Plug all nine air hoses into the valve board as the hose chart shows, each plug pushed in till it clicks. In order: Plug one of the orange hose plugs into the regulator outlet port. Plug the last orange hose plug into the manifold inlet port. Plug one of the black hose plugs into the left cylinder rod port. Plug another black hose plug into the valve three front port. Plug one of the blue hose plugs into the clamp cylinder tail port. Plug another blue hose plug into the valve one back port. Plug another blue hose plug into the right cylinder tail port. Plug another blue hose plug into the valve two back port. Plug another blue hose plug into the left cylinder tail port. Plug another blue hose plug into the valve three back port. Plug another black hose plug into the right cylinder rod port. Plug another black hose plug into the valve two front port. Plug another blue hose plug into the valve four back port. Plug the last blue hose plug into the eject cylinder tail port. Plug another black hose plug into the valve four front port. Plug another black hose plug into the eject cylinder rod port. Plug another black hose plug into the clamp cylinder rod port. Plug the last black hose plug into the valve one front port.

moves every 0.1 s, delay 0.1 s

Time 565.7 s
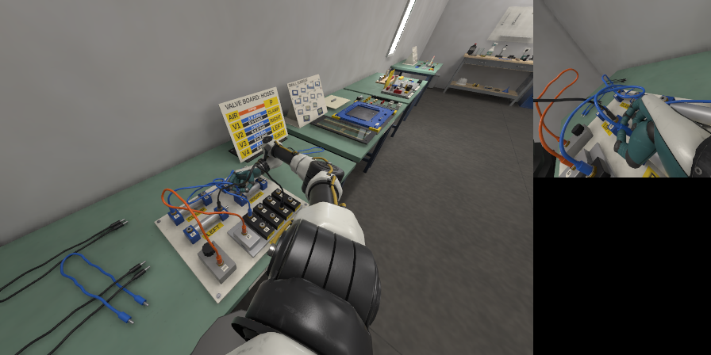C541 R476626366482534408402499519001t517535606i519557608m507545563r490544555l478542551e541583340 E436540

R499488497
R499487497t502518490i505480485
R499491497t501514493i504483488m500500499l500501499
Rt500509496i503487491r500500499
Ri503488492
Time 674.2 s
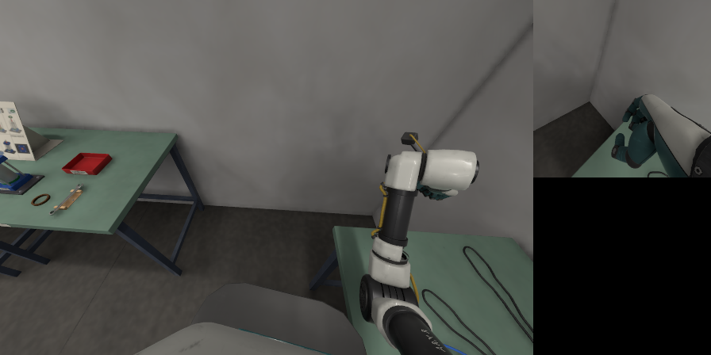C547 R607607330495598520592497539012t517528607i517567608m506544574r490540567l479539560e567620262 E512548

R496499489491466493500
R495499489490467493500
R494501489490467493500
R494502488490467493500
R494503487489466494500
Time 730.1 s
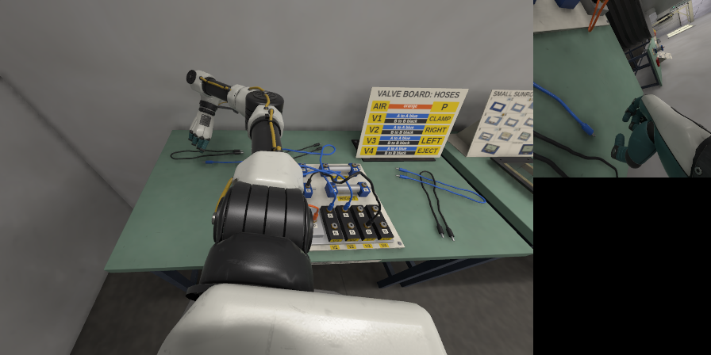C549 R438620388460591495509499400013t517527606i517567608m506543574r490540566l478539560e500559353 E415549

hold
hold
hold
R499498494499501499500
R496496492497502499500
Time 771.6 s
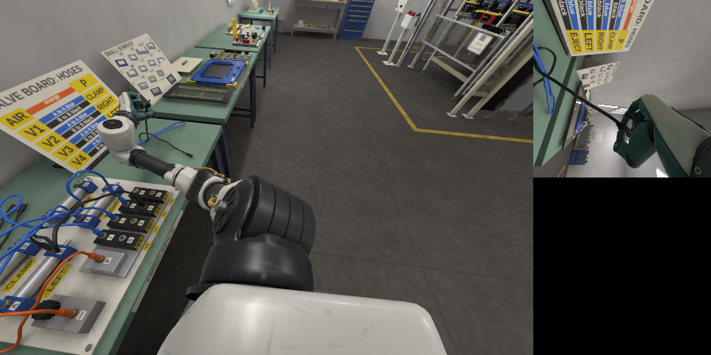C549 R391587409538526589418466545001t518535605i519557607m507545563r490543556l478542551e462602323 E415549

R476465512510483492500
R479468510509484493500
R483473507508486495500
R488478505506489496500
R492483503504493497500
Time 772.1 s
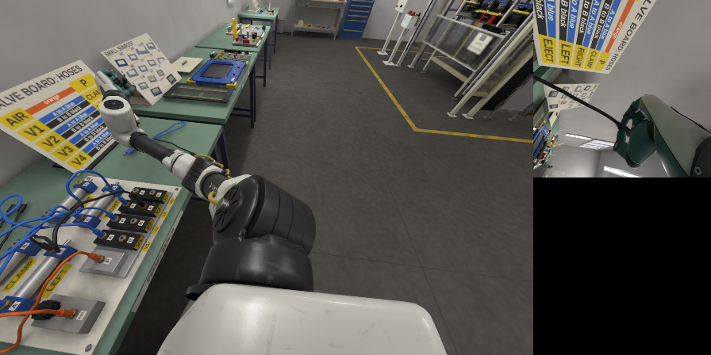C549 R377569415511504599404473512001t518535605i519557607m507545563r490543556l478542551e461595328 E415549

R497489501503496499500
R500495500501498500500
hold
hold
hold
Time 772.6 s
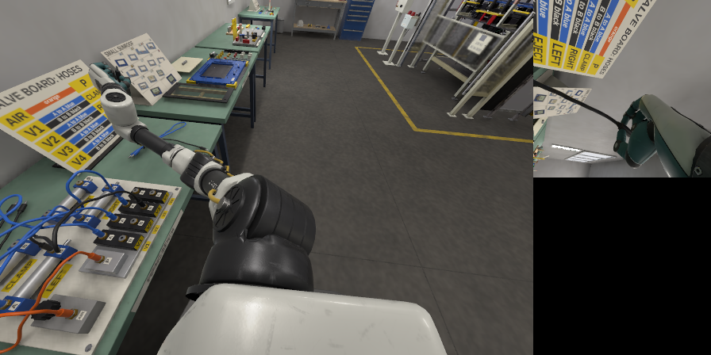C549 R374565417504500600403476504001t517535605i519557607m507545563r490543556l478542551e460593329 E415549

hold
hold
hold
hold
hold
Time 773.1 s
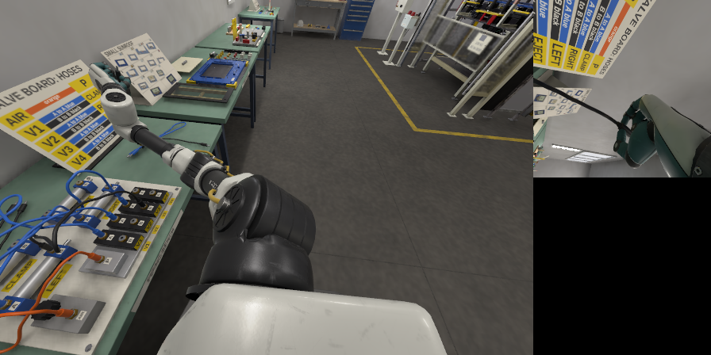C549 R374565417504500600403475504001t517535605i519557607m507545563r490543556l478542551e460593329 E415549

R500492497501498501500
R499485496503496501500
R498478495504494501500t503519490i505480485
R497474494505492502500
R496469491506491502500
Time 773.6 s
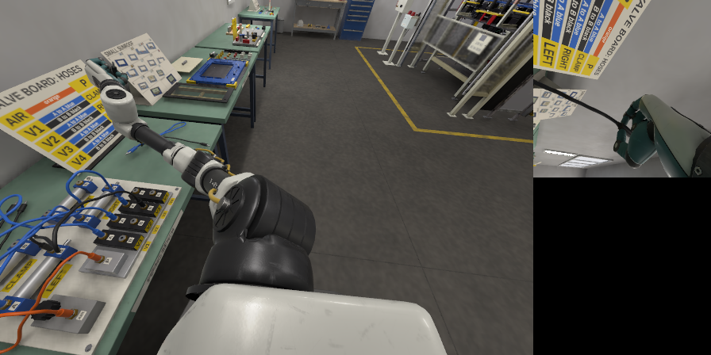C549 R373561416499497600403474498001t517535605i519557607m507545563r490543556l478542551e461592330 E415549

R495466489506491502500
R494463487507492502500
R494462485508493502500
R494463484508496501500
R495465485507499501500
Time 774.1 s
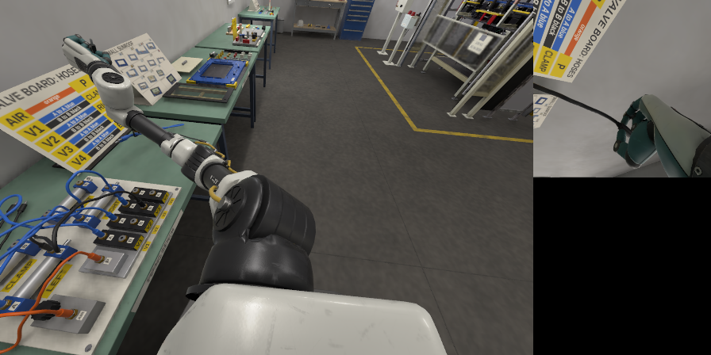C549 R368544411485484598406472481001t517535605i519557607m507545563r490543556l478542551e461589332 E415549

R495470486506500501500
R496475487505501501500
R498479490504501501500
R500484492503501501500
R501490495
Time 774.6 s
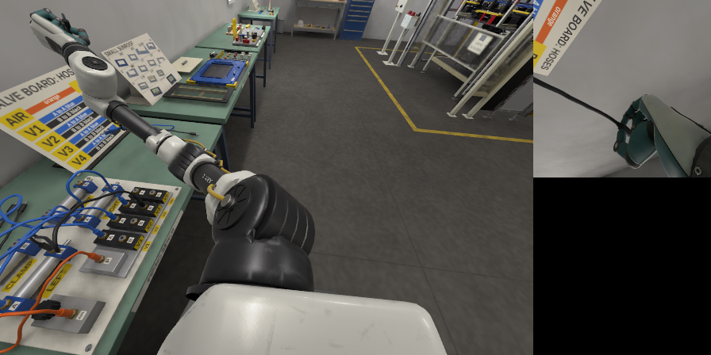C549 R365529405485474595406473478001t517535605i519557607m507545563r490543556l478542551e455586330 E415549

hold
hold
hold
hold
hold
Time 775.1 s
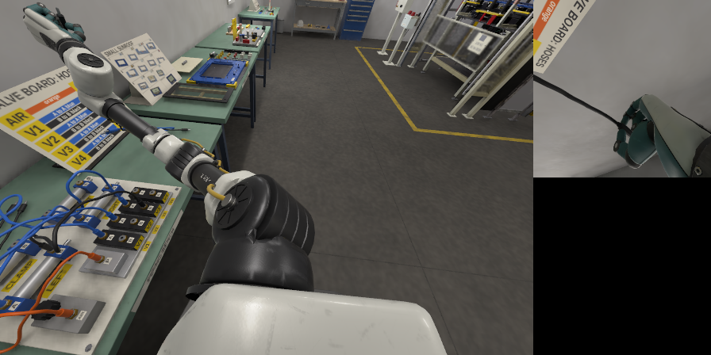C549 R365528404486473595406473478001t517535605i519557607m507545563r490543556l478542551e454585329 E415549

R503497497
hold
hold
hold
hold
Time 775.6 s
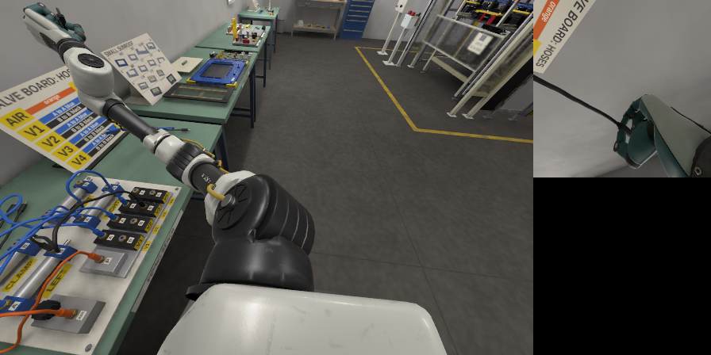C549 R365528403486473595406473478001t517535605i519557607m507545563r490543556l478542551e454586329 E415549

hold
hold
hold
hold
hold
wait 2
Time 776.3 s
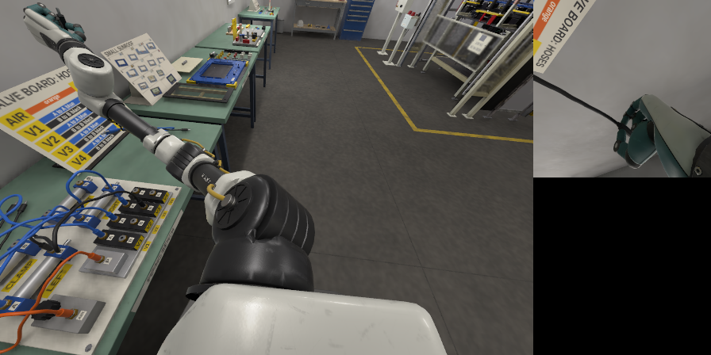C549 R365528404486473595406473478001t517535605i519557607m507545563r490543556l478542551e454586329 E415549

hold
hold
hold
Rt503519491i505480484
hold
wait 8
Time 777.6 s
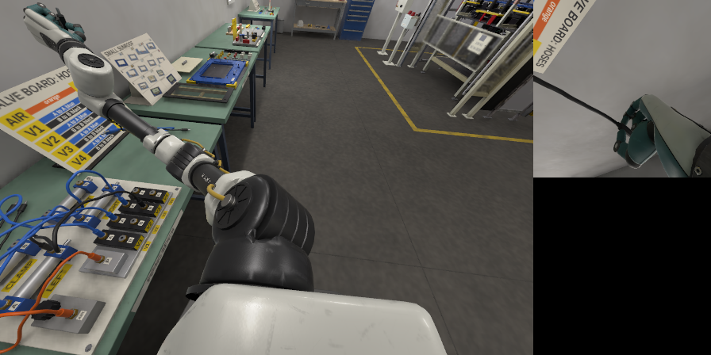C549 R365528404486473595406473478001t517535606i519557607m507545563r490543556l478542551e454586329 E415549

hold
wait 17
R501491498501502499500
R501484497502504498500
R500478496503505498500
R500475496504506498500
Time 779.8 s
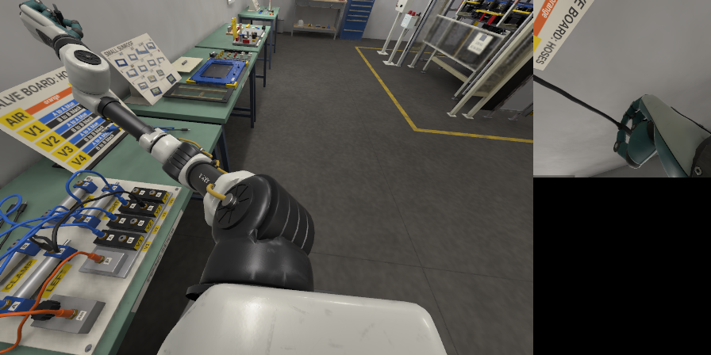C549 R365525403488472595405475480001t517535606i519557607m507545563r490543556l478542551e452584328 E415549

R500470496504507497500
R499466496503507497500
R499462495502507498500
R499461494502506498500
R500463494500504499500
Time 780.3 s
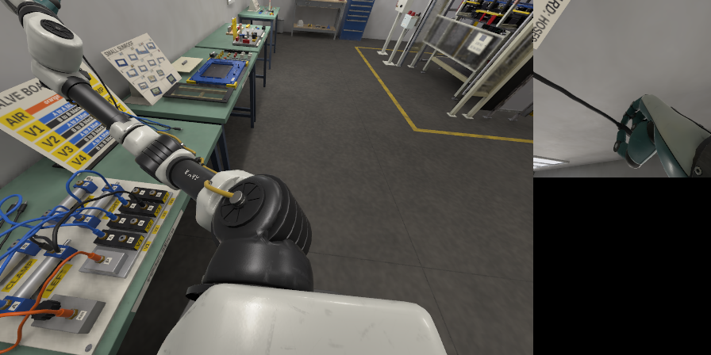C549 R364510402498467594402480491001t517535606i519557607m507545563r490543556l478542551e442575323 E415549

R501466495499502500500
R502469495
R501474495499500501500
R501480496
R502484496
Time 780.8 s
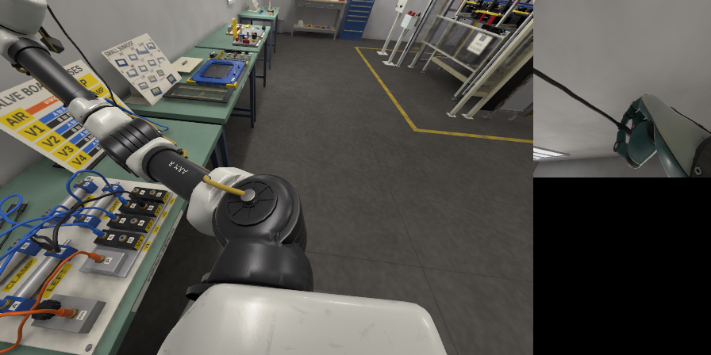C549 R364493401502467594402481495001t517535606i519557607m507545563r490543556l478542551e434562319 E415549

R502491497
hold
R502498498
hold
hold
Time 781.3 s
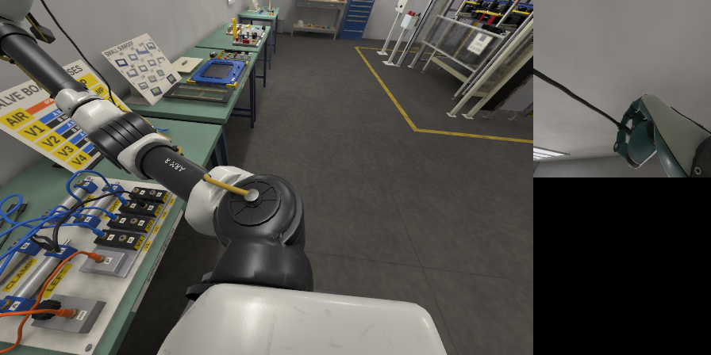C549 R364490400502468595402480495001t517535606i519557607m507545563r490543556l478542551e433559318 E415549

hold
Rt504519491i505480483
hold
hold
hold
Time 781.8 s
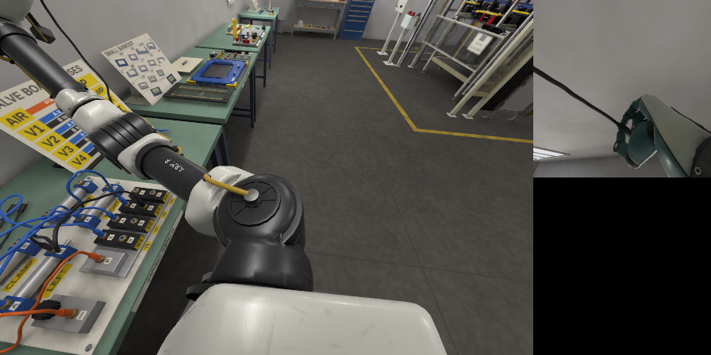C549 R364490400502468595402480495001t518535606i519557607m507545563r490543556l478542551e433559318 E415549

hold
hold
hold
hold
hold
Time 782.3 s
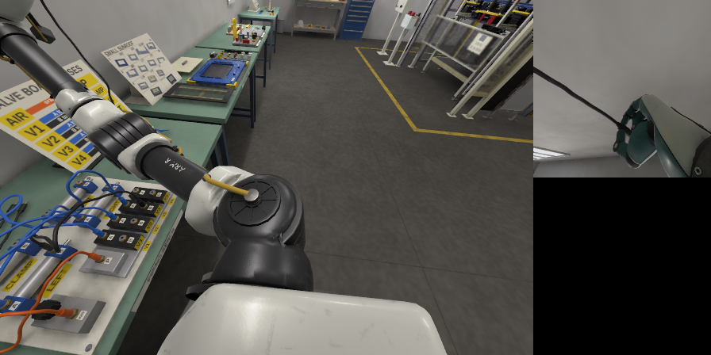C549 R364490400502468595402480495001t518534606i519557607m507545563r490543556l478542551e433559318 E415549

hold
hold
hold
hold
hold
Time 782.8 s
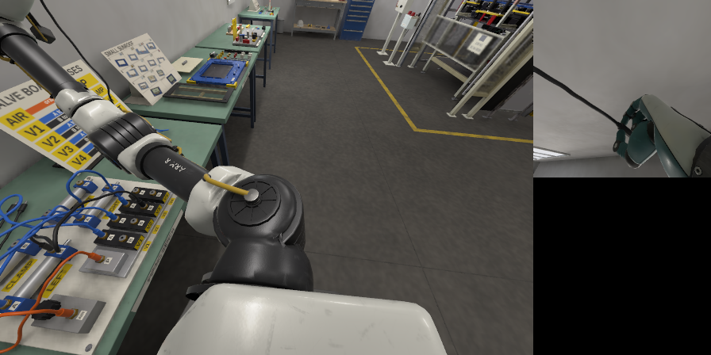C549 R364490400502468595402480495001t518534606i519557607m507545563r490543556l478542551e433559318 E415549

hold
hold
hold
hold
hold
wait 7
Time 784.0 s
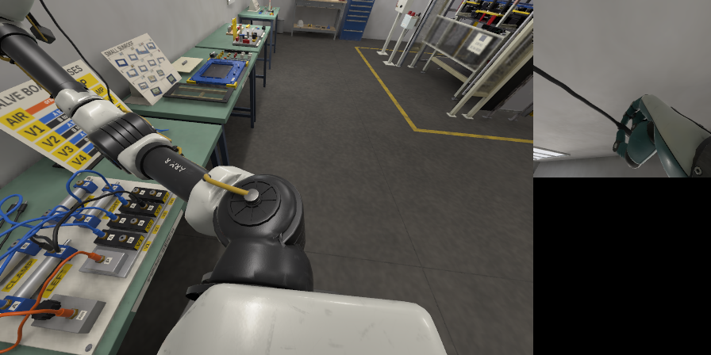C549 R364490400502468595402480495001t518534606i519556607m507545563r490543556l478542551e433559318 E415549

hold
hold
hold
hold
hold
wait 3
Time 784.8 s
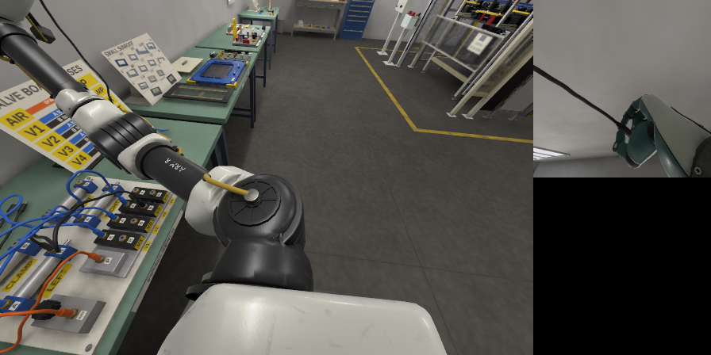C549 R364490400502468595402480495001t518534606i519556607m507545563r490543556l478542551e433559318 E415549

R504491502
R507484507500501501500
R511476513
R513472517499500500500
R517469521497499500500
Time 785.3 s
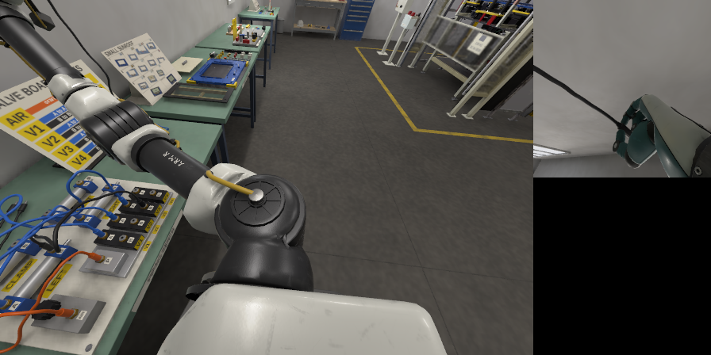C549 R367483405503468595402480496001t518534606i519556607m507545563r490543556l478542551e433553319 E415549

R519468523495497501500
R518471520495495501500
R516475515495494501500
R511482508496495501500
R508486504498496501500
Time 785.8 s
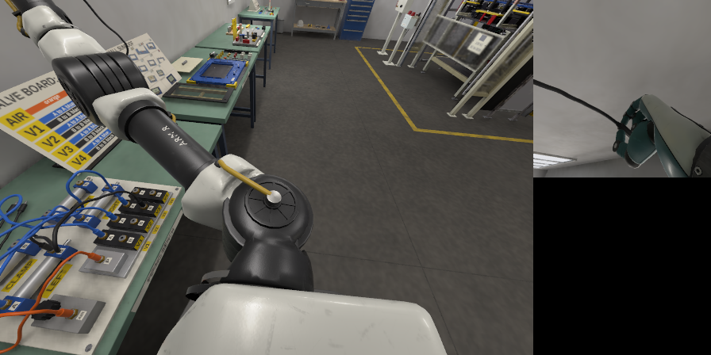C549 R374470416497476597403478492001t518534606i519556607m507545563r490543556l478542551e437533320 E415549

R504492500499497500500
Rt502516493i504483486
Rt501511496i503486490m500501499r500501499l500501499
Rt501507498i502490492
Ri502490493r500500499
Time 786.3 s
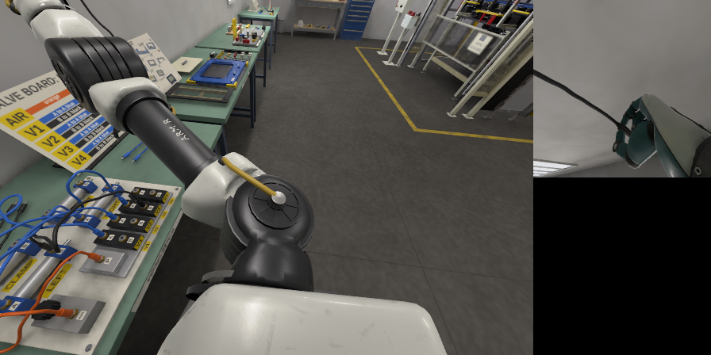C549 R375467417494477597403477489002t518533607i519556607m507546562r490544555l478542550e438528321 E415549

hold
R503499497
hold
hold
Rt500510496m500499501r500500501l501499501
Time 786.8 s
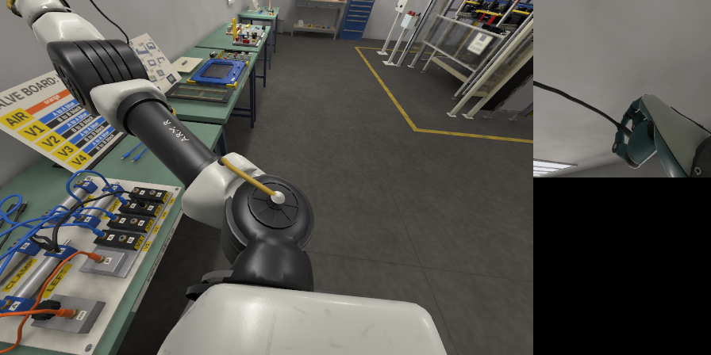C549 R375468417494477597403477489004t519532608i519556606m507546562r490544555l478542550e438529321 E415549

hold
hold
hold
hold
hold
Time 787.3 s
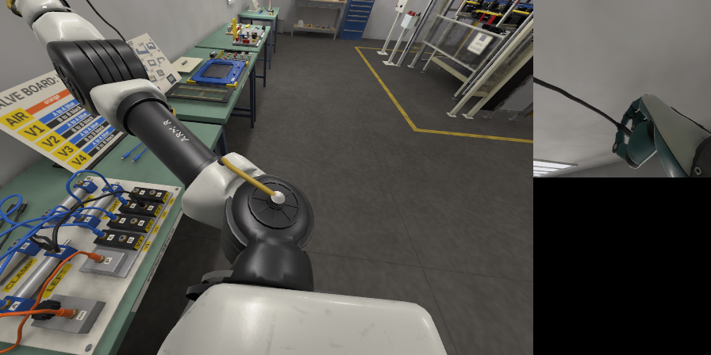C549 R375468417494477597403477489003t518533607i519556606m507545563r490543556l478542551e438529321 E415549

hold
hold
hold
hold
hold
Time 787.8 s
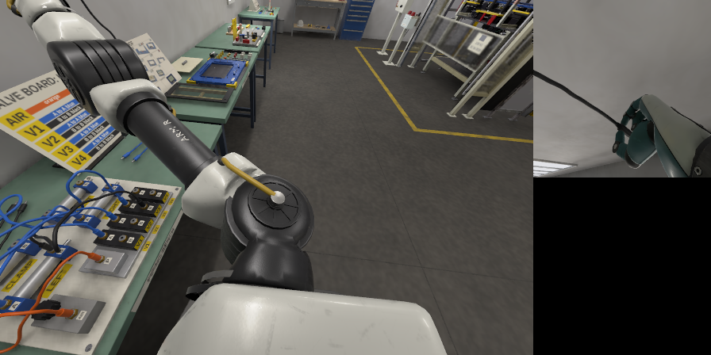C549 R375468417494477597403477489003t518533607i519556606m507545563r490543556l478542551e438529321 E415549

hold
Rt501510495i502491494
hold
hold
hold
